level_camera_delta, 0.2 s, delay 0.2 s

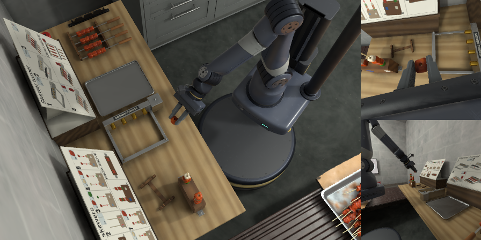R 1 1374 587, -56 67 -49, -67 -2 74, 24. Base. Camera 1621, 1 92 39, 100 -2 0

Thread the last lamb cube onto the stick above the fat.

R553483428501518497494 B500500500
